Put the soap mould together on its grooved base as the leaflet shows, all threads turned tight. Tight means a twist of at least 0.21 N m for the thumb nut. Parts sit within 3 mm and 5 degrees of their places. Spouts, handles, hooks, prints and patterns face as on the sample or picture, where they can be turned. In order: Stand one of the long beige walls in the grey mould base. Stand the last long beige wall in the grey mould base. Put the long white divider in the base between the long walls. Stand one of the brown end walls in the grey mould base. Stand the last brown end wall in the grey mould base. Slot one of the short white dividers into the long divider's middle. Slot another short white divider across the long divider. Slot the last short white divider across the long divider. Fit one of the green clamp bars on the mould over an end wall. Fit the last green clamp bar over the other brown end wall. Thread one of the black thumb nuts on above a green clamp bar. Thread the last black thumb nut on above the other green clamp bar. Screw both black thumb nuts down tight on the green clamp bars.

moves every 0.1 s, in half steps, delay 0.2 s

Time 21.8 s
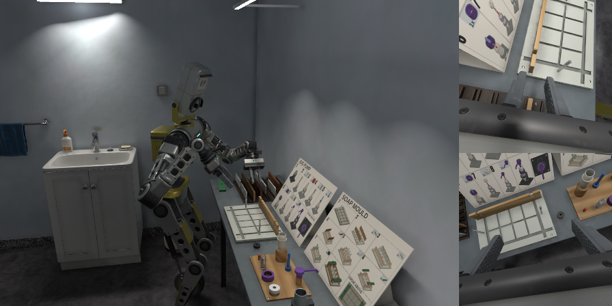C517 R502637595564577505507500400110e418646577 L534672687513574434402500481030e493663782

L477502606
L478508603
L478514598503500501500e430456578
L484524575e442466554
L491532540e462484526
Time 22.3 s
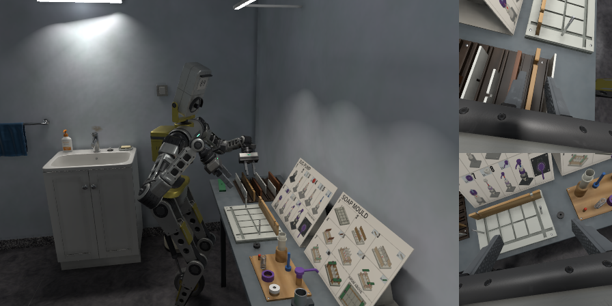C517 R502637595564577505507500400110e418646577 L528674716513575435402500481030e475653807

L497528517
L498514505
hold
hold
L500518500
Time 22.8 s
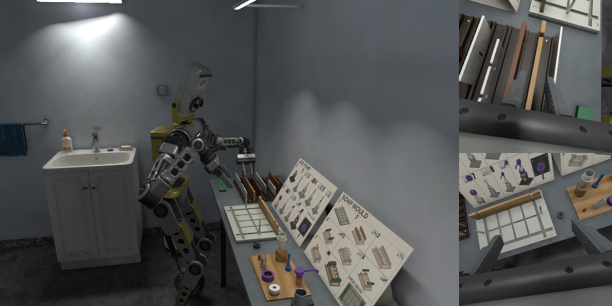C517 R502637595564577505507500400110e418646577 L526679725513576436402500481030e470651810

L502538499
L501552497
L499556498
L500548500
L500534500
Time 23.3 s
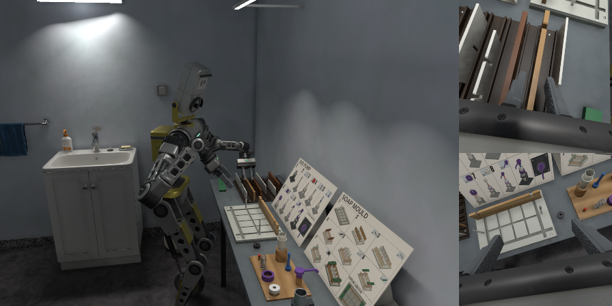C517 R502637595564577505507500400110e418646577 L526689724512576436402500481030e467654809

L500518500
hold
L500500500
hold
L500500500500502500470
hold
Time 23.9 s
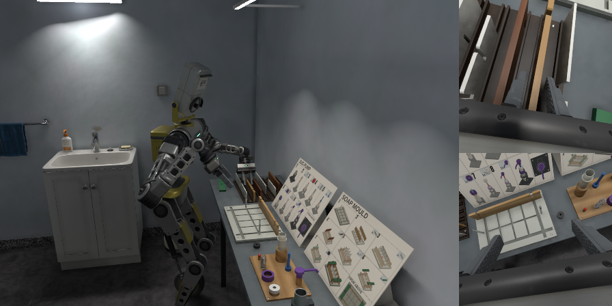C517 R502637595564577505507500400110e418646577 L526694724513576436402500481030e466656808

hold
hold
L500496500
L500478500
L500452500
L499424498
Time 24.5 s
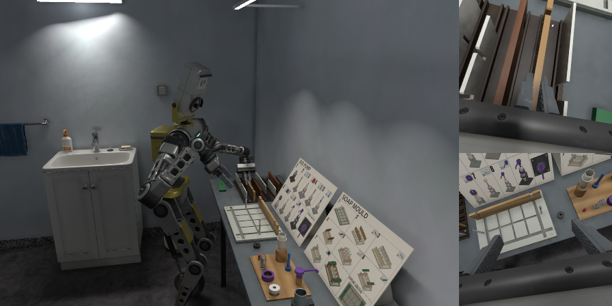C517 R502637595564577505507500400110e418646577 L526693724512576436402500482009e467655808

L500406491
L494412465
L490430436
L486458411
L483484399
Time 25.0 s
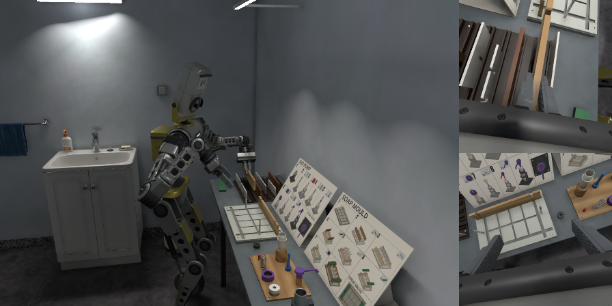C517 R502636595564577505507500400110e418646577 L526674721512576436402500482009e473651809

L483496395e552550409
L482498393
L482500393
L483500395
L481498395
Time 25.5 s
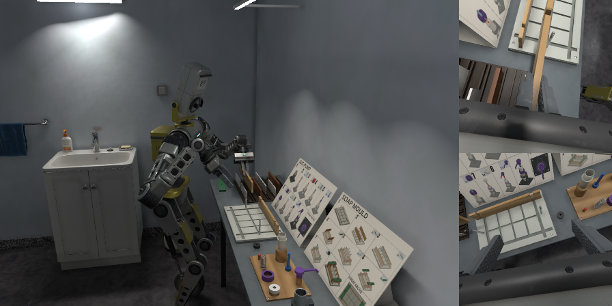C517 R502637595564577505507500400110e418646577 L521669691512576436402500482009e492664781

L480498394
L482500393
L483500395
L483498395
L483498395498498501500e500494402
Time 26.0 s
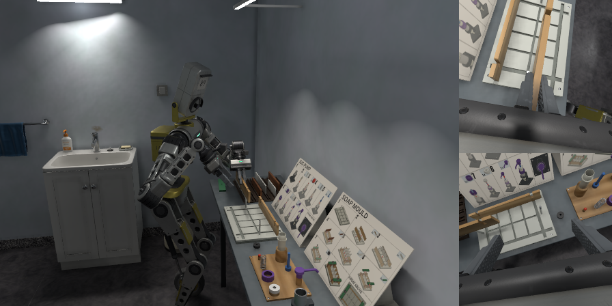C517 R502637595564577504507500400110e418646577 L516669661512576436402500482009e499666754

L483500395e494492404
L482502397e492484410
L484512403e501474426
L485528413e512466449
L492552444e514478479
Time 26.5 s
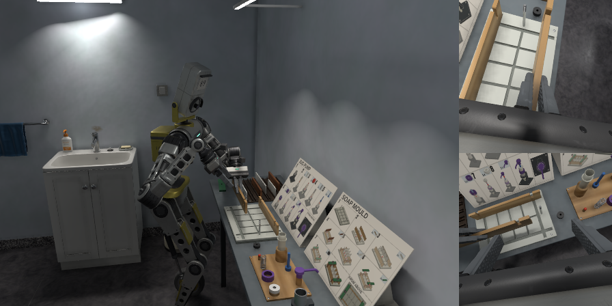C517 R502637595564577505507500400110e418646577 L511669635512576436402500481009e499663733

L496568475
L501570493
L500562500
L502544504
L502524504
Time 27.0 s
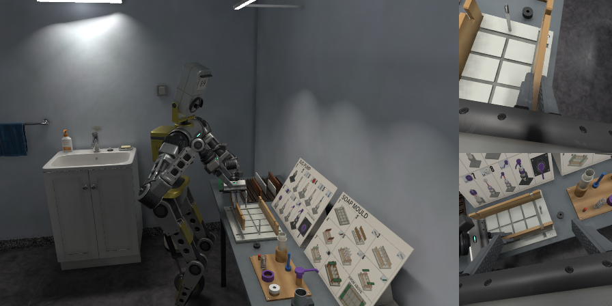C517 R502637595564577505507500400110e419646577 L509683622512576436402500481009e499661726

L500510500
hold
hold
hold
L500504500502500499500
